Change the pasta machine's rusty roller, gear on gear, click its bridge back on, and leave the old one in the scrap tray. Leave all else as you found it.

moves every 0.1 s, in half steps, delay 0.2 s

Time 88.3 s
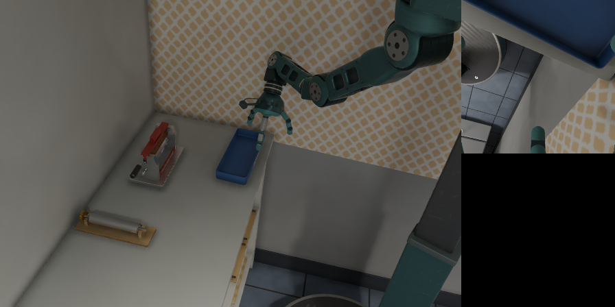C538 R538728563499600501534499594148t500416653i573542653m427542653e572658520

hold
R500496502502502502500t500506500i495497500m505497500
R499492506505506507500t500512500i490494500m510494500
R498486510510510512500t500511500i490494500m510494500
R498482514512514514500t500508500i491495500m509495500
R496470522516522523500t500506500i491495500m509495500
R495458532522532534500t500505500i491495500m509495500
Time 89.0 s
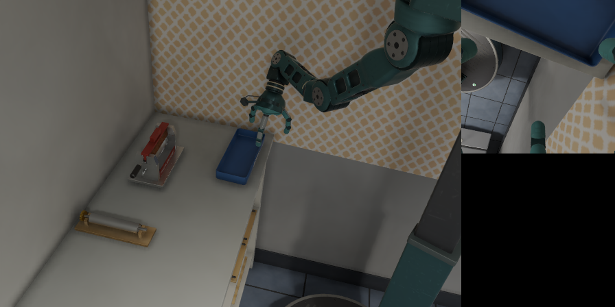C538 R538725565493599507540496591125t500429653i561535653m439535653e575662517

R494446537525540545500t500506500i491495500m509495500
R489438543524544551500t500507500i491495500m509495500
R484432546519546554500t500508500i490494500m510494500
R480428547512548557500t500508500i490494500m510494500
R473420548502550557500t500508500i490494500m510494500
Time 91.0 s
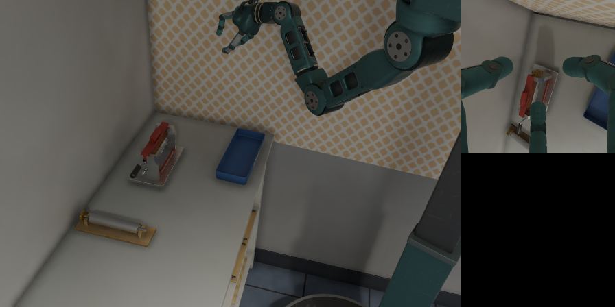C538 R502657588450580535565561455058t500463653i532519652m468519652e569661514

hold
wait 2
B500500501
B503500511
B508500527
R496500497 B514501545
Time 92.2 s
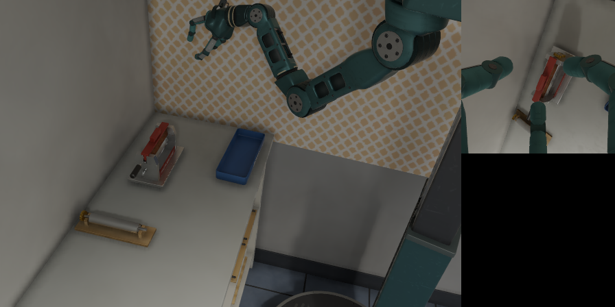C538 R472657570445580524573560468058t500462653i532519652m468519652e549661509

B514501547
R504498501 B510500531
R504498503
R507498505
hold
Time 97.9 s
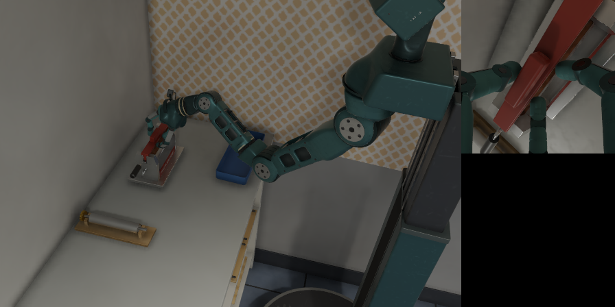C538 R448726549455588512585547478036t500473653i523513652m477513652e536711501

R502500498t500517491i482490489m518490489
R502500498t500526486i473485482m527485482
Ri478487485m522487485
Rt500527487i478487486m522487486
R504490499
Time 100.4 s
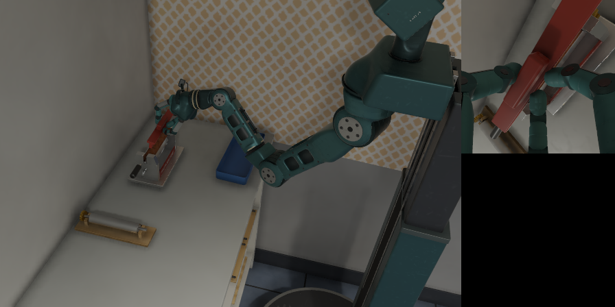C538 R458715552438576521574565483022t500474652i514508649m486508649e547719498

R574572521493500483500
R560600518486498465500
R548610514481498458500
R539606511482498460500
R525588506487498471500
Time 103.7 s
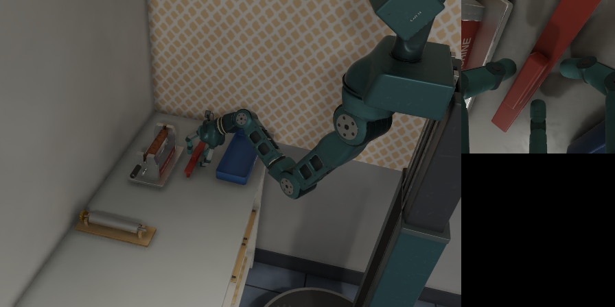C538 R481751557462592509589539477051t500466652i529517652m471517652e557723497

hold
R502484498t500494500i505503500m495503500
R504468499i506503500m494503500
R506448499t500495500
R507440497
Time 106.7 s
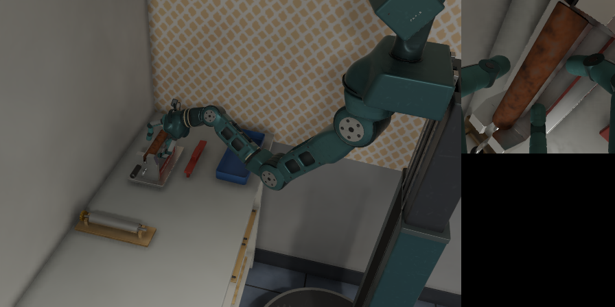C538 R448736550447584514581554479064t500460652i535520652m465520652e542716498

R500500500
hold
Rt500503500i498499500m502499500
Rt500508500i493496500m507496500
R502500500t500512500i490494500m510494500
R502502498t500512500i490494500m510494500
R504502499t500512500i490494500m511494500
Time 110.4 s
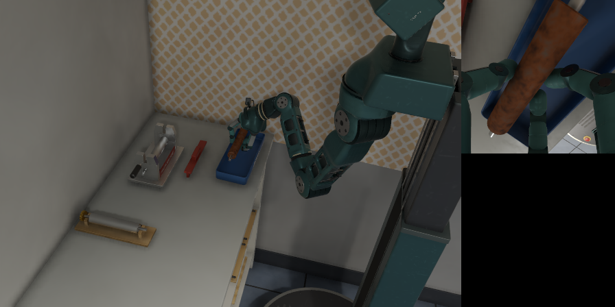C538 R519742563473596508592528472025t500468653i513508647m487507648e569725500

hold
hold
R498516500
R500536500
R500550498
R500546498
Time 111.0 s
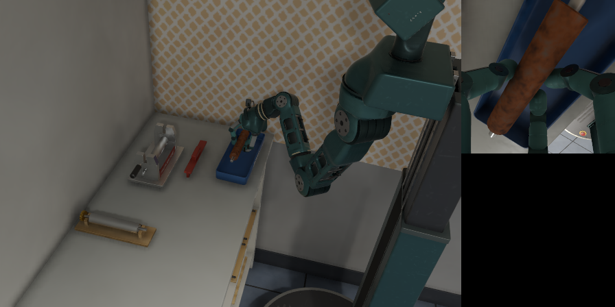C538 R519746563475597508592526471024t500468653i513508647m487507648e569725499

R500534498
R500522498
R500510500
hold
hold
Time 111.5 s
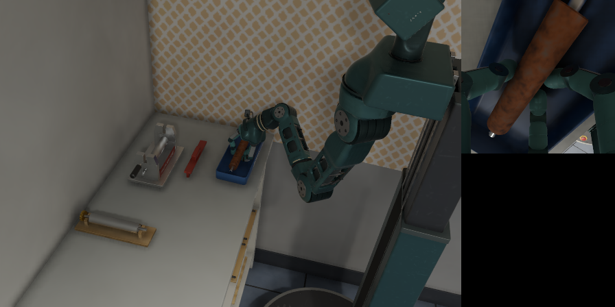C538 R519754563475597508592526472024t500468653i513507647m487507648e570727495

R498498502t500528487m516491489
R498492502t500522491i491495495m509495495
R495486503t500508497i505503502m495503502
R493480503t500499499i516509505m484509505
Rt500498499i517510505m483510505
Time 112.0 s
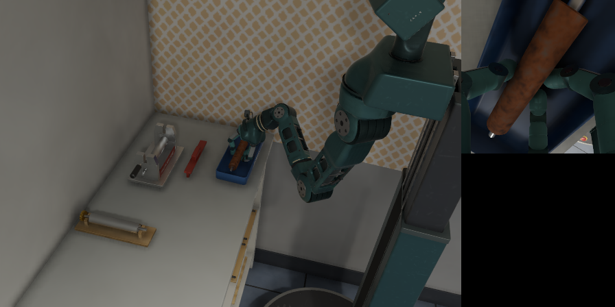C538 R519753564475597508592526471026t500467653i514508648m486508648e570726496

Ri515509503m484509503
R500500498i506503501m494504501
Ri501500500m499500500
R500498498t500496500i502501500m499501500
R504486499t500494500i504502500m496502500
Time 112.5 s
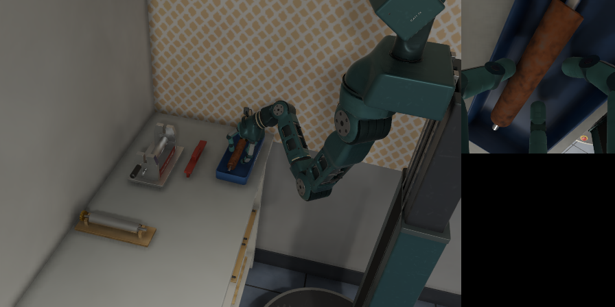C538 R518751564475597508592526471054t500466652i531518652m469518653e570726497

R509470497
R513450496
R514442492
R503446484508494503500
R485456469515486509500
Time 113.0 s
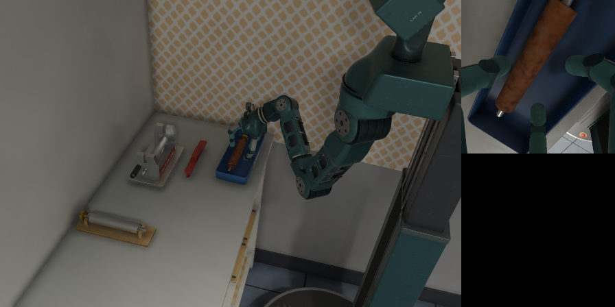C538 R521742563475596508592526472064t500460652i535520652m465520653e569725499

R459466444526472515500
R436470424535462520500
R422472411537458521500
R418470409532458516500
R418470411524458512500
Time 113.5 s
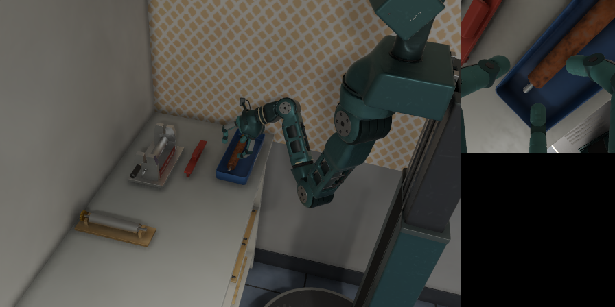C538 R509733549459589522591541503064t500460652i535520652m465520653e570729488

R418470413517460509500
R418468413509462506500
R415466414504462503500
R415468416498462502500
R415468416493462503500
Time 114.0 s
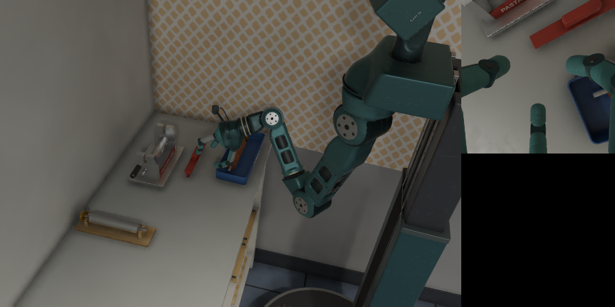C538 R487725526446582518581544539064t500460652i535520652m465520653e565729485

R415466416487462502500
R415466418484462501500
R413472418482466499500
R409480417480472497500
R406492419479480490500
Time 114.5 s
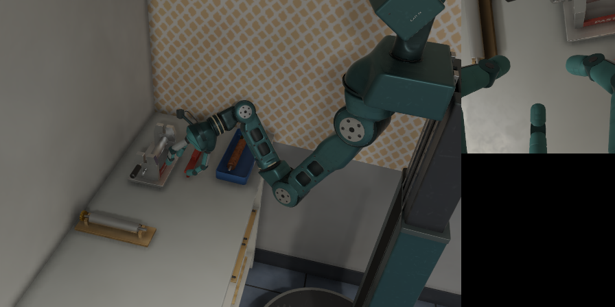C538 R465717504444583491564550558064t500460652i535520652m465520653e548722490

R404504422479488482500
R401522428478500472500
R399538436482512462500
R406552445487526455500
R412562456494534450500
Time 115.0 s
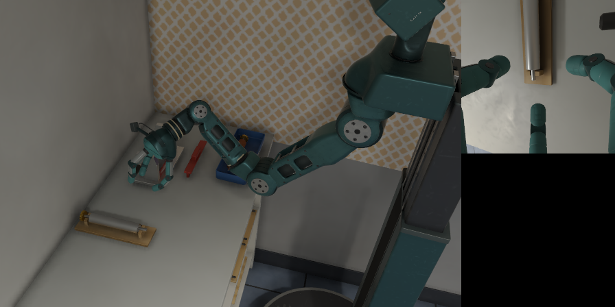C538 R440720484462588472570547553064t500460652i535520652m465520653e527710488

R430562470500536453500
R448554481505534460500
R469538493507526473500
R484522499505516485500
R491516503504510490500
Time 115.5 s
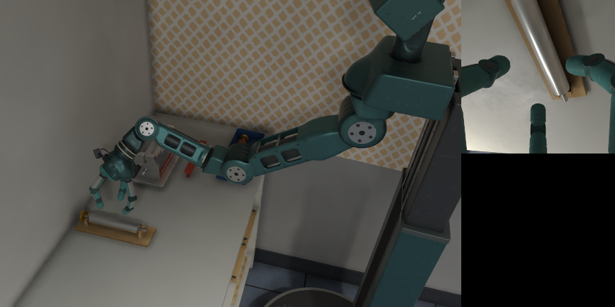C538 R425734476492597478594515530064t500460652i535520652m465520653e510694481

R492514501503508492500
hold
R498502500502502498500
hold
hold
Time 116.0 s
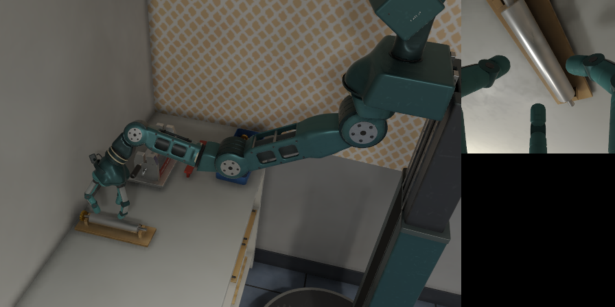C538 R423736476495598480596510526064t500460652i535520652m465520653e508690480

hold
hold
R498516498
R497530495
R497540491
R497542491500500502500
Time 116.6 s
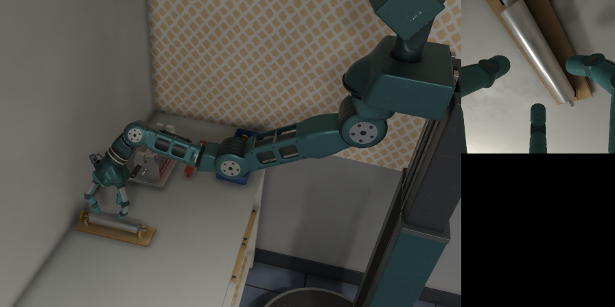C538 R423738476495598480596510526064t500460652i535520652m465520653e508690480

R497542491
R497536491
R497524493
R499518496
hold
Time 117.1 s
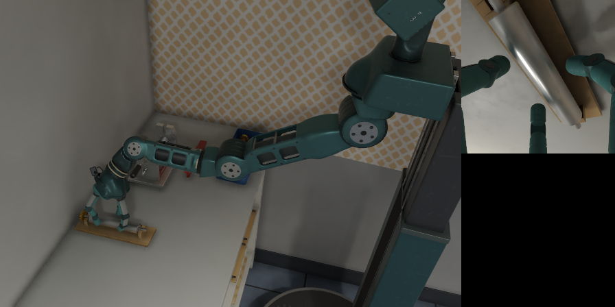C538 R423748473495598480596510526064t500460652i535520652m465520653e508690479

hold
hold
Rt500505500i495497500m505497500
R500498498t500511500i490494500m510494500
R499498496t500512500i490494500m511494500
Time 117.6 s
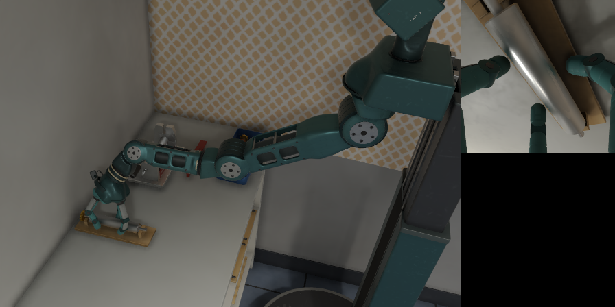C538 R422749473495598480596511526062t500461652i534520652m466520653e508690479

Rt500512500i490494500m511494500
Rt500512500i499499500m511494500
R500498498t500504498i492495497m507496497
R500498498t500509494i482490491m514492491
Rt500512493i476486488m517490489
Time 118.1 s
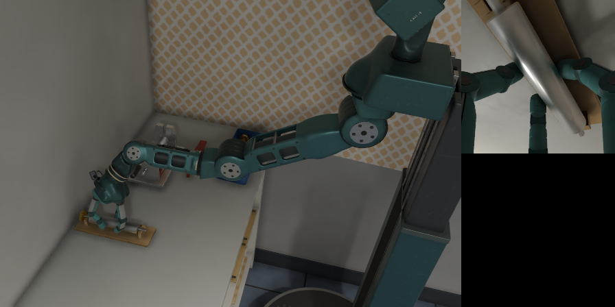C538 R422749473495598480596511526035t500477653i527516653m480512653e507690478

Rt500511494
R500494500t500509496m514492492
R500482500
R500468500t500507497
R500452500
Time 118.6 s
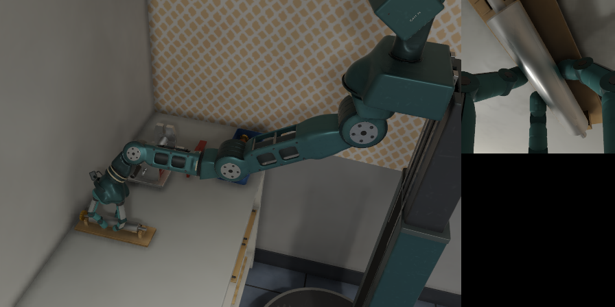C538 R422747472495598480596511526029t500481649i527515653m484509649e508690478

R502442500500498500500t500508496i475486487m514492492
R506442503497494508500t500511495i472484485m517490490
R513452506493488519500t500513494i470483483m519489488
R524464512488478534500t500514493i468482482m520488487
R532468516486468548500
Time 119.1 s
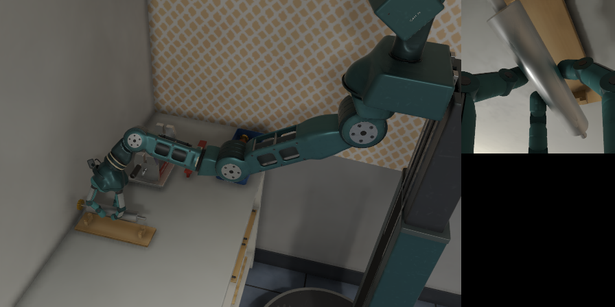C538 R423736473489597477594517529027t500482649i527515653m485509649e510694479

R537466519488462559500t500511494
R536462516491460561500
R534456516497458562500m517490489
R528450515505456564500
R520440516518452560500
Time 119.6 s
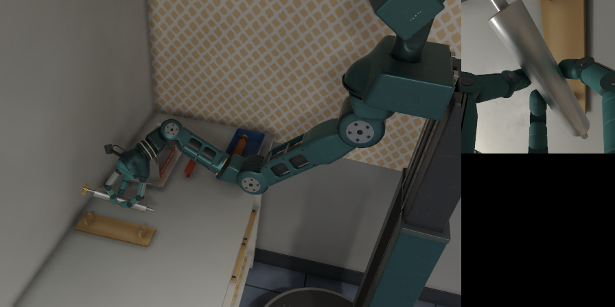C538 R431725477452578460556562555025t500484647i527516653m487508648e526710486

R512432514531448556500
R496428511542444548500
R481434507548444539500
R463442504549444531500
R453456502546444526500
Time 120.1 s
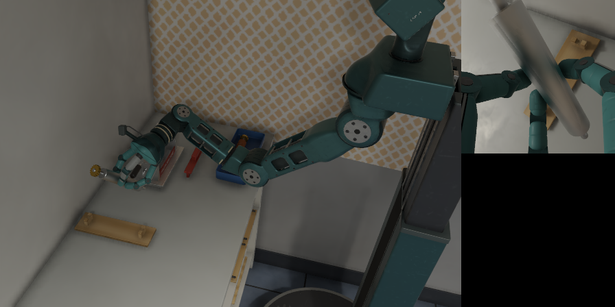C538 R430709479441568457495550586025t500484647i527516653m487508648e522703493

R454466498539450521500
R462476497529460517500
R474486498518474511500
R486492500511486506500
R494496501
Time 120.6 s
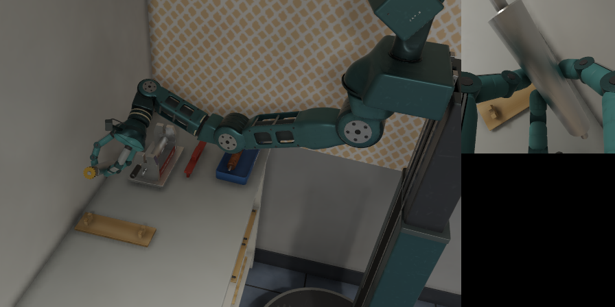C538 R421703479446571455459524588025t500484647i527516653m487508648e506677496

hold
R500498500
hold
hold
hold
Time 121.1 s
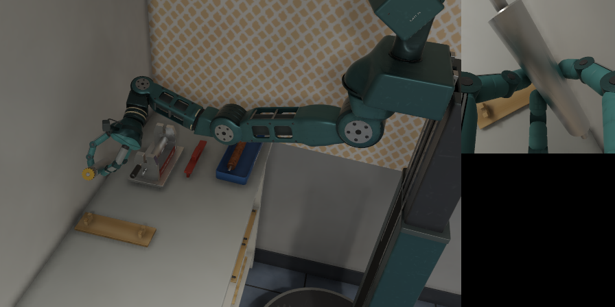C538 R420703479446572456457522588025t500484647i527516653m487508648e505674496

hold
B500500496
B499500483
B497500465
R503498507 B496500447
B495500435
B494500429
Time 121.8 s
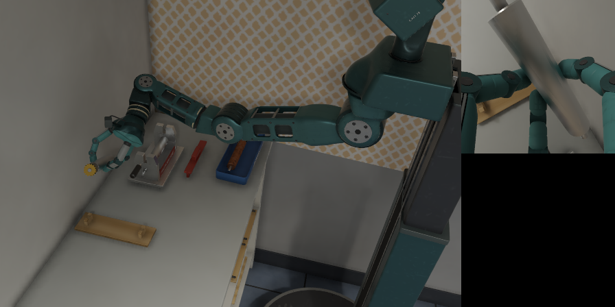C538 R422703489444572459463522590025t500484647i527516653m487508648e509674503

R502496502 B494500430
B495500435
R500496498 B496500446
B497500462
R499498496 B498500481
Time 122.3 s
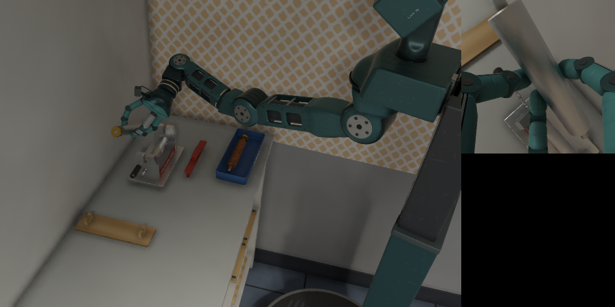C538 R437703530436572474485522596025t500484647i527516653m487508648e524674522

hold
R497498493
R499498496502500500500
hold
hold
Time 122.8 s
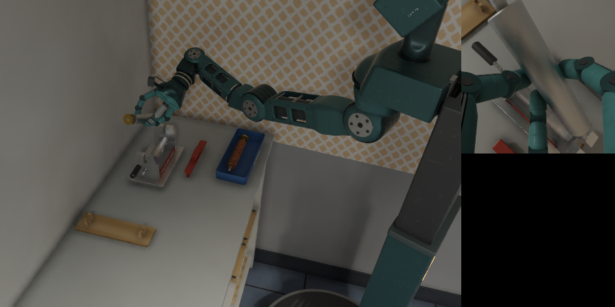C538 R441703537435572477490522597025t500484647i527516653m487508648e526674524

hold
hold
R499500506508498503500
R497502516517492509500
R495504530534484516500
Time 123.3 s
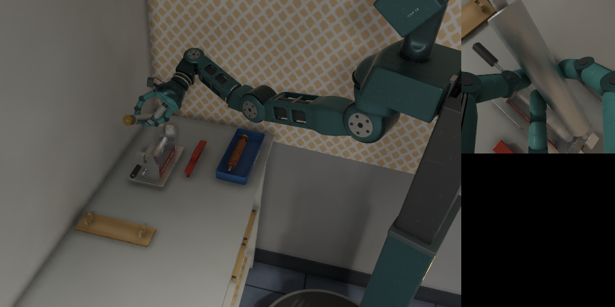C538 R441703537434572477489521597025t500484647i527516653m487508648e526675524

R494506544551476521500
R493504552567466524500
R493502550577458523500
R494498544582452518500
R498496536583450512500
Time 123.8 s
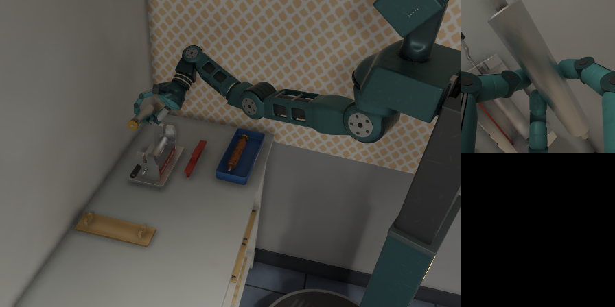C538 R439705547426567492470478593025t500484647i527516653m487508648e525671525

R499490530580448508500
R502490525579448503500
R503486521577448501500
R506488515578448497500
R506484511576448495500
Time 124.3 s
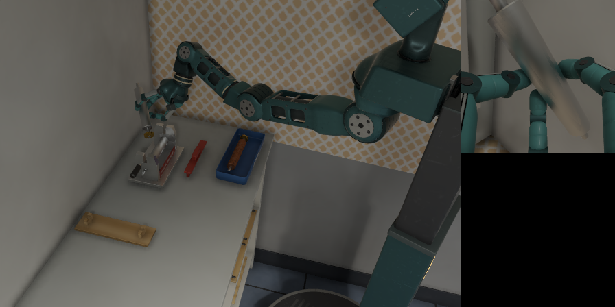C538 R438703556422562503443426535025t500484647i527516653m487508648e523674521

R508484510574446493500
R507482507570446492500
R507486505571444490500
R508492501569444486500
R508496499570444484500
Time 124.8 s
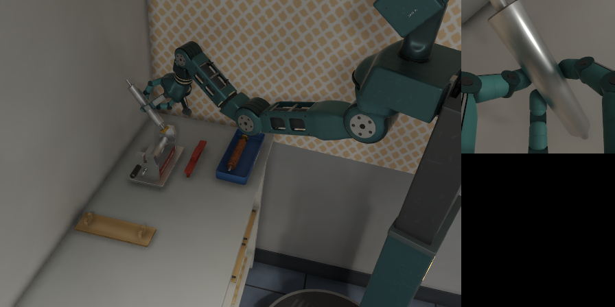C538 R440700559423564506443436450025t500484647i527516653m487507647e522683514

R507504495566442481500
R507514493565442479500
R506528489561440474500i467481481
R505542483558440469500
R502560476549442462500
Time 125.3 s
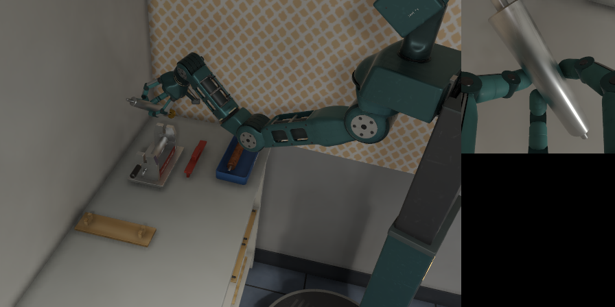C538 R442701559431572508471483406024t500485647i527516653m487507647e525693508

R501574472542448458500
R499568471528462464500
R500554478517476474500
R500532486509486485500
R501522492504492490500
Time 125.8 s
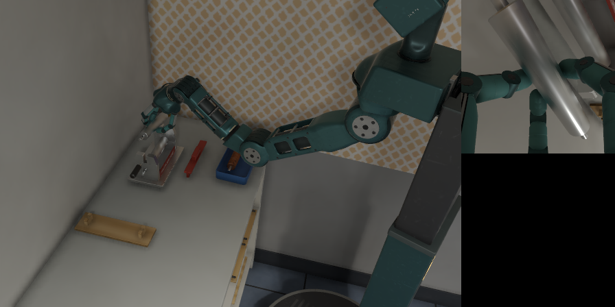C538 R442718552452587511516520403024t500485647i527516653m487507647e526698502

R503508496
R502500498500500498500
hold
hold
hold
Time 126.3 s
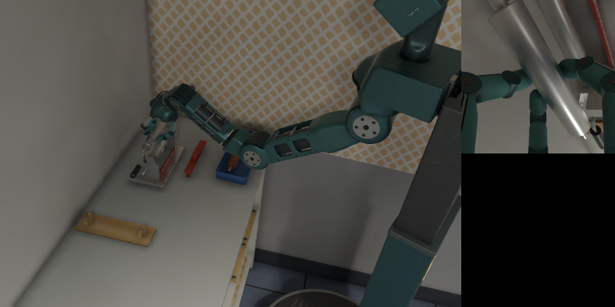C538 R442722551458590511522522405024t500485647i527516653m487507647e526699501

hold
R502502500502500500500
R504508501502500498500
R504518501
R502524500
R500530500
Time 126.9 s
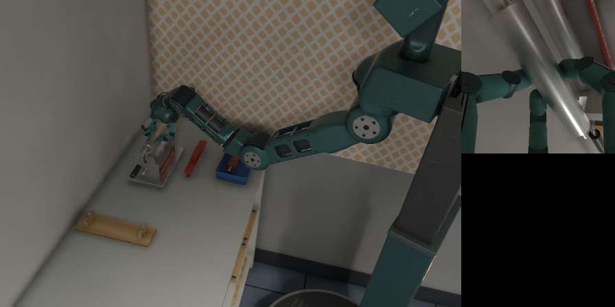C538 R443725551458590512522523405024t500485647i527516653m487507647e526700500

R500530500
R502530500
R502528498
R502524498
R502518498m517491489
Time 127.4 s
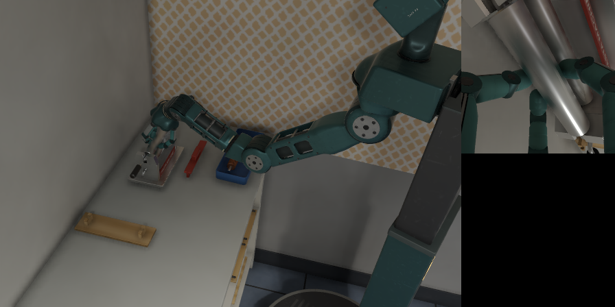C538 R443733551458590512522523405024t500485647i527516653m487507647e528702500

Rm517491489
Rm517491489
Rm517491489
Rm517491489
R502506500t500507496i474486487m513493492
Rt500502499i491495497m505497498
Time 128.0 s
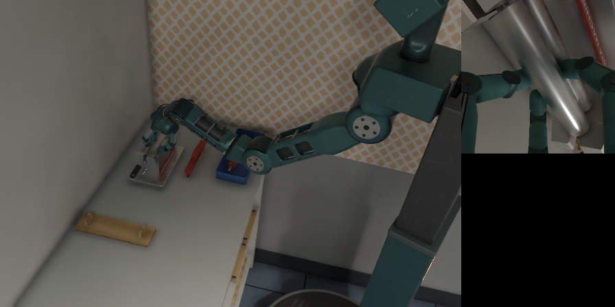C538 R442734551458590512522523405025t500485647i528516653m487507647e528702499

R504506499t500499500i500500501m499500500
R506504499t500499500i501500500
Rt500498500m499501500
Rt500498500i501501499m498501500
Rt500492501i504502499m492504501
Rt500484503i506503499m485509503
Rt500481505i503502500m482510504
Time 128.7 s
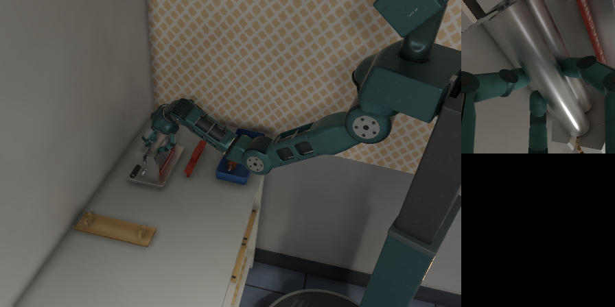C538 R443734551458590512522523405031t500481648i530518653m484509648e529702499

Rt500487504i499500500m485509504
Rt500496502i497498500m495503502
R504492499i499499500
R511478496m502499500
R517462495
